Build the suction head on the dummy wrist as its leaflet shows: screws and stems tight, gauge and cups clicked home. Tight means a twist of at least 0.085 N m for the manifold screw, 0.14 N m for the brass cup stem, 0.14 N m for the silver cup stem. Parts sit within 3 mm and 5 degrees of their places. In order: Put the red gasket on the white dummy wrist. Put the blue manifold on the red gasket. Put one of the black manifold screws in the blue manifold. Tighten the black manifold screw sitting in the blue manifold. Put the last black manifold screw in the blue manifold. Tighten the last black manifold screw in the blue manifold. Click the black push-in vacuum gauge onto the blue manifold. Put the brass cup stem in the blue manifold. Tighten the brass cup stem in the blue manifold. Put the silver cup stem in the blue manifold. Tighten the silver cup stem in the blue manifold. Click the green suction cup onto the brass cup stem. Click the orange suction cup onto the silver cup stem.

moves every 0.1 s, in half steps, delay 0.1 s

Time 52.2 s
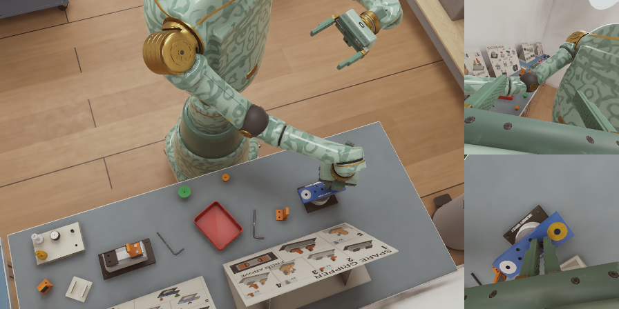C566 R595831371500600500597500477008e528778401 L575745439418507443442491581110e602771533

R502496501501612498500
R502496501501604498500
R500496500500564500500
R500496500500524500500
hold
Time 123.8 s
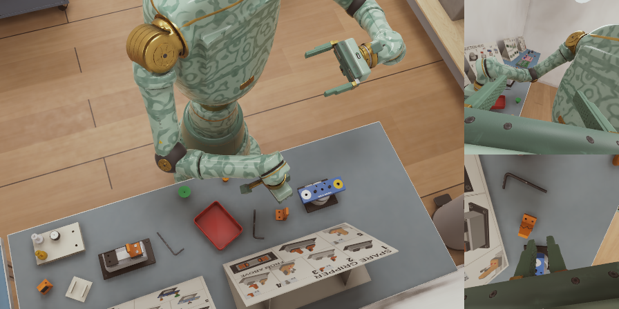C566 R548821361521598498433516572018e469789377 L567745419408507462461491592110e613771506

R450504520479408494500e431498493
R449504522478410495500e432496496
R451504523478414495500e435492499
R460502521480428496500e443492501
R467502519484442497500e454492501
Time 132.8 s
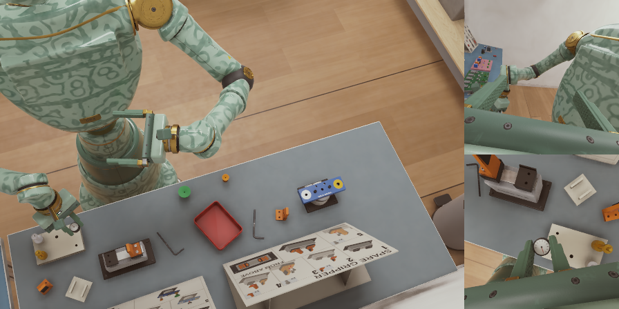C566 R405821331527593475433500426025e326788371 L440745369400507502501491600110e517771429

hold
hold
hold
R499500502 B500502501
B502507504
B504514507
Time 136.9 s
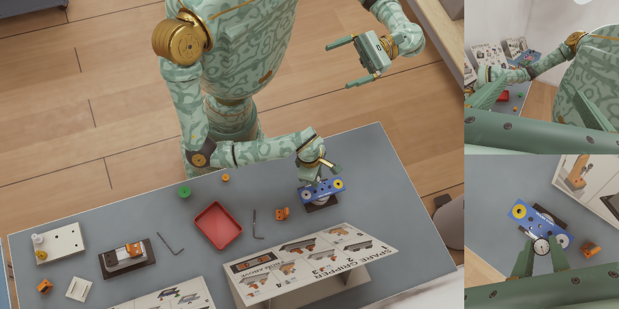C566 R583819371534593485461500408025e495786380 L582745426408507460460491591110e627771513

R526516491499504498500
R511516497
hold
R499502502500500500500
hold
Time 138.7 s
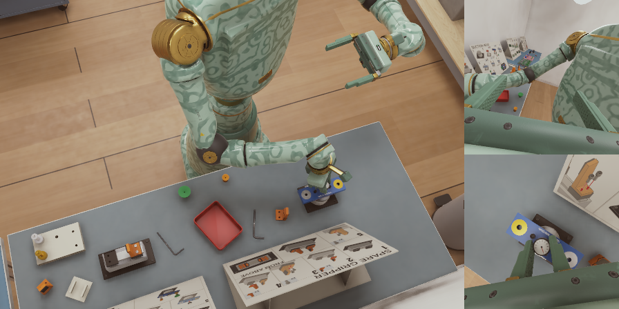C566 R590825369533593484457500410025e501786382 L582745426408507460460491591110e627771513

R498510499
R499510502
R499508502
R499506502
hold
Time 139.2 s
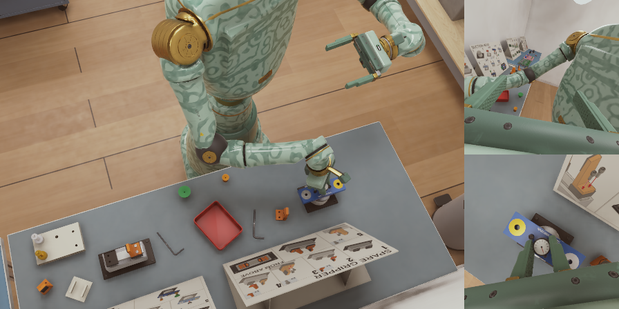C566 R590828369533593484457499410025e500786383 L582745426408507460460491591110e627771513

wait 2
R500500500
R500504500
R499510502
R499514502
R499518502
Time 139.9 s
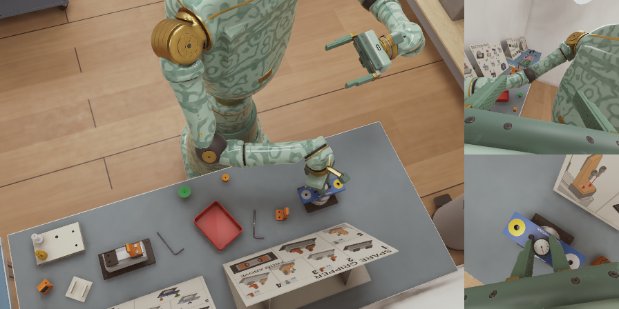C566 R590828369534593483457499410025e500786383 L581745426408507460460491591110e627771513

R499524502
R499528502
R499532502
R499536502
R502500499501500502500
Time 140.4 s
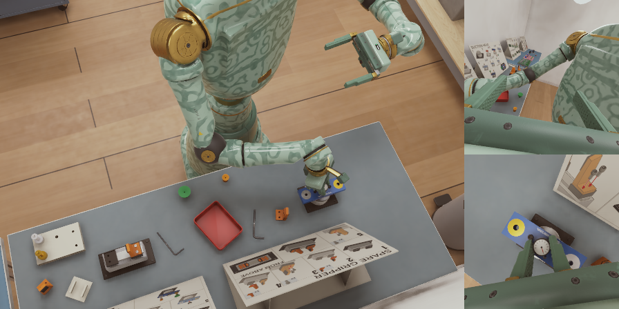C566 R590829368535592483457499410026e500786383 L581745426408508460460491591110e627771513

R502496501
R502496501
hold
hold
hold
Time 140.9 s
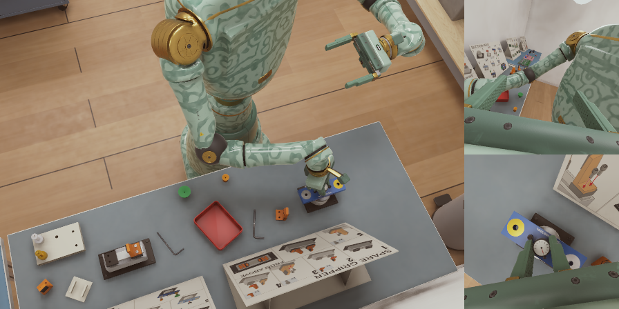C566 R590829368533593484457499410025e500786383 L581745426408507460460491591110e627771513

R501494502500498500500
R501490502
hold
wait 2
R499498502
hold
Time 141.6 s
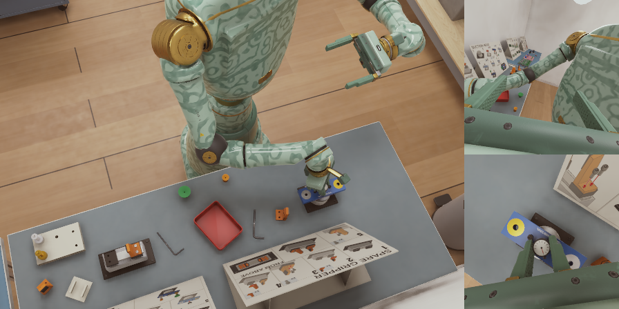C566 R590829368533593484457499410025e500786383 L582745426408507460460491591110e627771513

hold
hold
hold
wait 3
R500500500500500500514
hold
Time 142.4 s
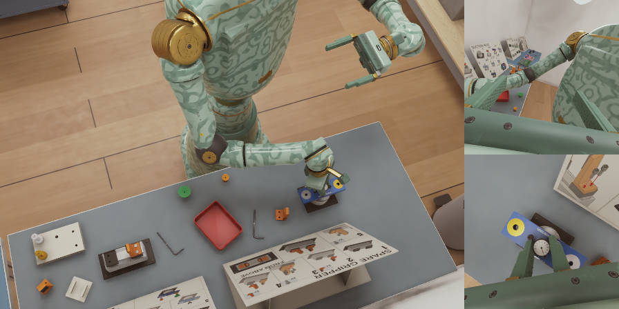C566 R590829368533593484458499409028e500786383 L581745426408507460460491591110e627771513

hold
hold
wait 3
R499494502
R499474502
R496454501
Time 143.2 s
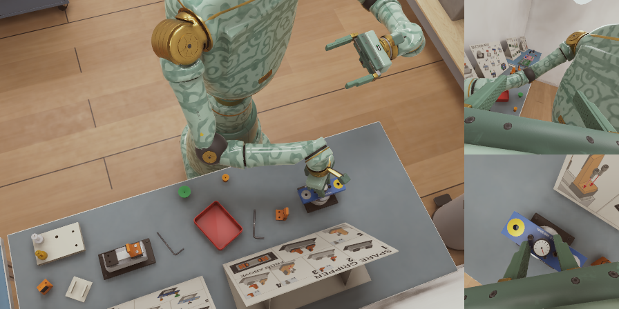C566 R590829369533593484458499409039e500786383 L582745426408507460460491591110e627771513

R478452495502506501500
R455458488505514504500
R427466480508524507500
R405474475510532509500
R394482472510536509500e435504488
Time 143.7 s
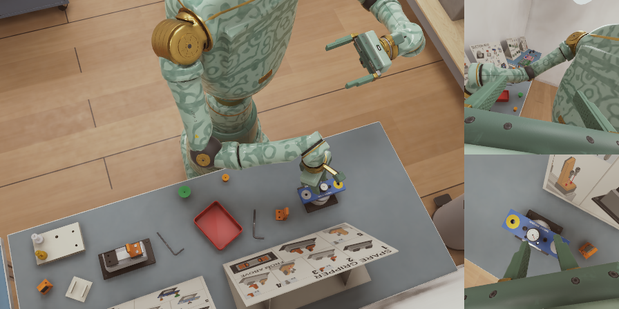C566 R581818366530594484449501414039e495785379 L582745426408507460460491591110e627771513

R390486470509536511500e431500487
R387488472507536511500e426494483
R389490472507538512500
R387492472507538512500
R388492470505538512500
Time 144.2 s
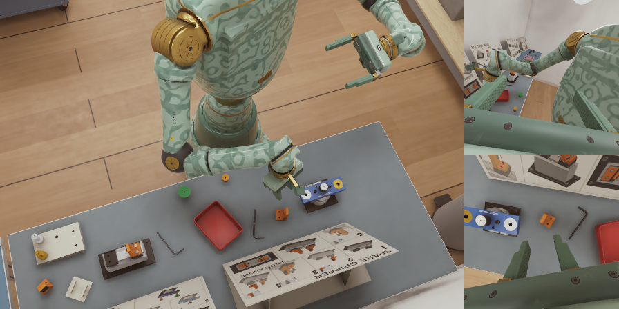C566 R552813359517597483424502435039e475784375 L582745426408507460460491591110e627771513

R387494472503538509500e415466484
R387494472503538511500e415462491
R387494472503538511500e415454491
R389494472503538511500e414446493
R389496474501538511500e415442499
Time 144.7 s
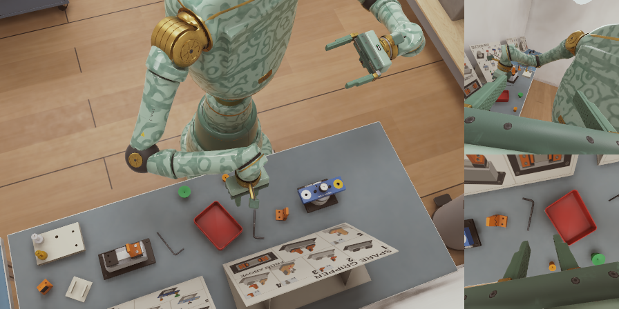C566 R523811351502598482406496465039e452775371 L581745426408507460460491591110e627771513

R387494472499538510500e417436504
R387494472499538510500e420432507
R387494474496538511500e426424509
R387496474496538511500e433420513
R389494472495536511500e442428520
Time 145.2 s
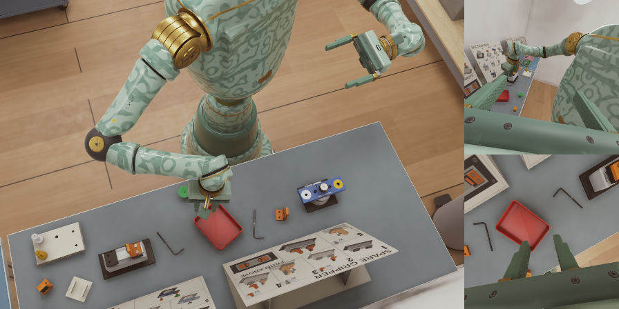C566 R494810344488598483401488499039e430757372 L581745426408507460460491591110e627771513

R391494473493536510500e449464537
R391494473493536510500e457502552
R389496474493538510500e465522558
R387496474490538512500
R387498474490536514500
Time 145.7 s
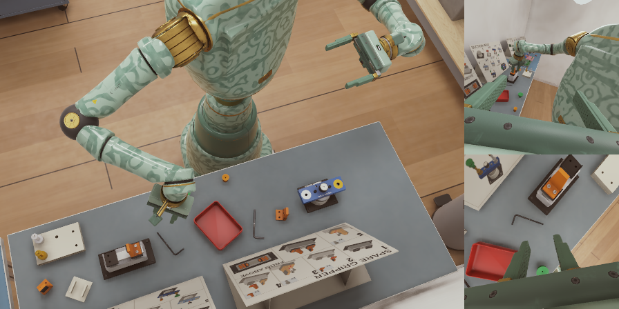C566 R466808337476596483407482532039e417751384 L581745426408507460460491591110e627771513

R389498474488536513500
R389498474488536513500
R388500476486536512500
R388502476486534512500e496522532
R391502475484534512500
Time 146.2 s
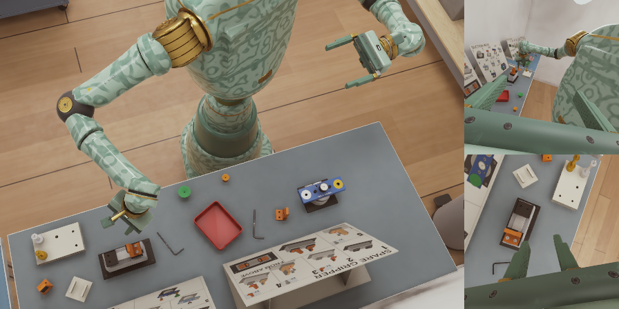C566 R437808329462591484425479562039e412756395 L581745426408507460460491591110e627771513

R392502475484534512500
R390506477484534512500
R392510477482532511500
R392512475480532511500
R392516477479532513500
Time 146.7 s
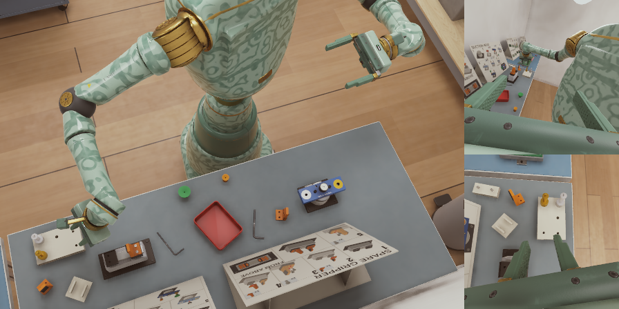C566 R405809322448584485452485586039e412759399 L581745426408507460460491591110e627771513

R394522478479530513500
R402534478479528513500
R412544479480524511500
R435550486485518508500
R458550493490510505500
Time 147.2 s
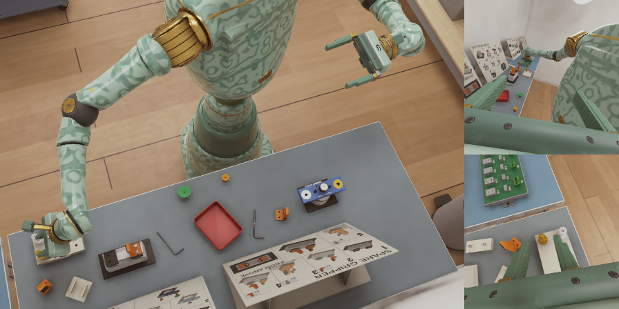C566 R382817316438577487475497597039e415760395 L581745426408507460460491591110e627771513

R480540498494504505500
R492528500498502501500
R498516501
hold
hold
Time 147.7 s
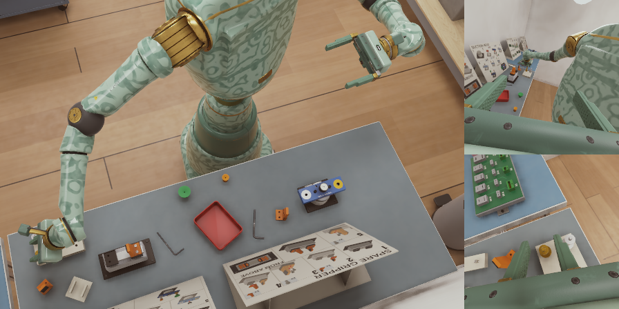C566 R376826314435575487481501598039e418762391 L581745426408507460460491591110e627771513

hold
R500518500
R501538498
R502548499499498502500
R502550499 L500500500
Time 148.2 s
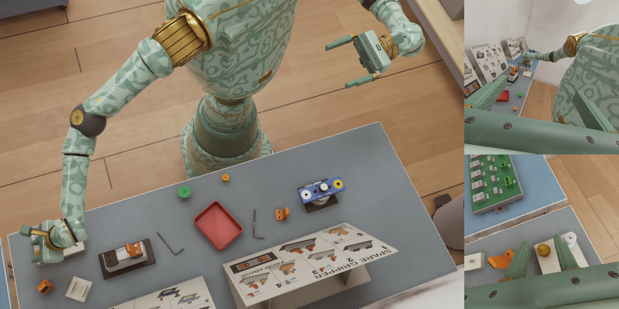C566 R376830314435575487481501598039e420763389 L581745426408507460460491591110e627771513

R502542499
R502528499
R502514501
hold
hold
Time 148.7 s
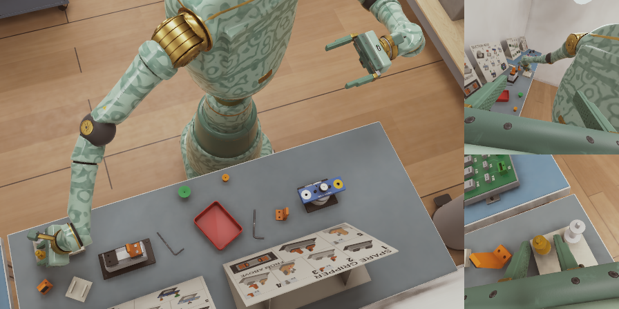C566 R376839314435574486480501598039e425767386 L581745426408507460460491591110e627771513

R500498500500500500461
R500498500
hold
hold
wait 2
R500486500
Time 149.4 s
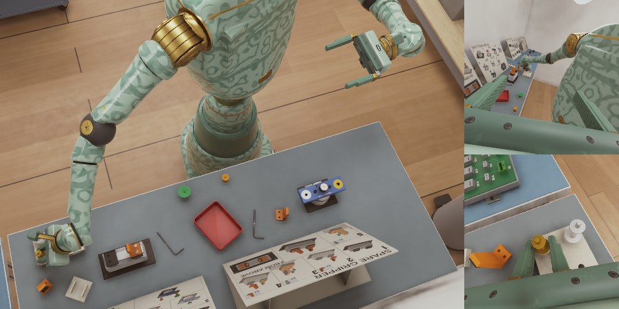C566 R376839314435574486480501598024e425767386 L581745426408507460460491591110e627771513

R501472502
R509460505501498498500
R522454511506494495500
R549452523511484493500
R577456536516476488500
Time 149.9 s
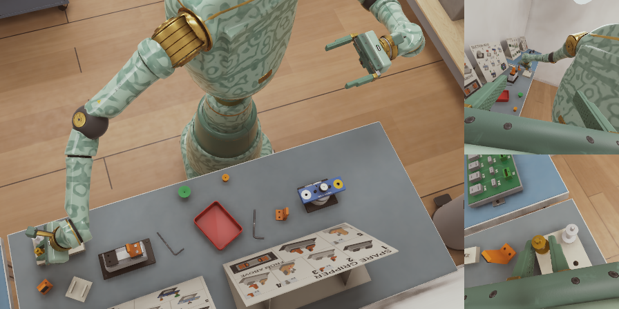C566 R378832315436575486478500598024e420764391 L581745426408507461460491591110e627771513

R591464545519472487500
R595474544519470487500
R598484543519468487500
R600490541519468487500
R603492540517468486500
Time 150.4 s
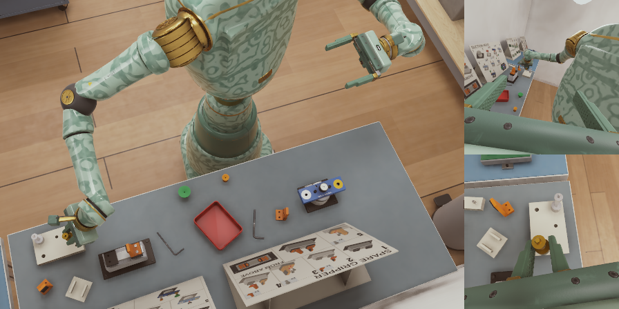C566 R402823326449584482452490587024e411761404 L581745426408507461460491591110e627771513

R603492540515466486500
R603494540515466486500e496502513
R605494539515466486500
R608496537512464487500
R608496535510464486500
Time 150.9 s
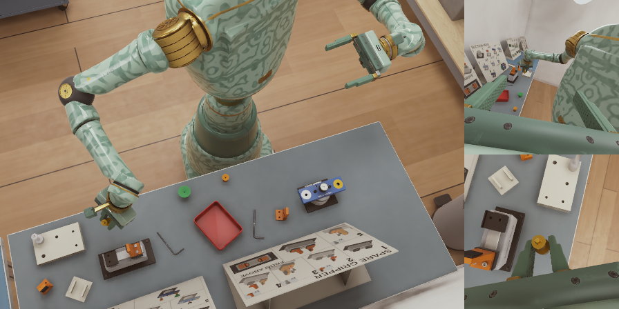C566 R429821336465591480427486566024e410760408 L581745426408507461460491591110e627771513

R608496535509464486500
R609494533509464486500
R610494531506464487500e511502470
R612496532506462487500e517506465
R614496531504462487500e519506458
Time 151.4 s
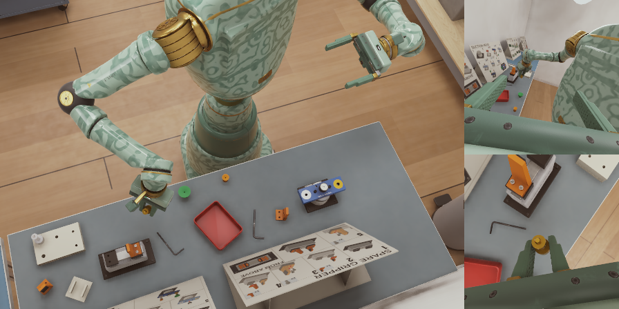C566 R458819346481596477408491538024e411759403 L581745426408507460460491591110e627771513

R612494530504462487500e524504449
R612494530502462486500e531508447
R615492529500462487500e539516447
R615492527500462487500e549528450
R615492527500462487500e556540461
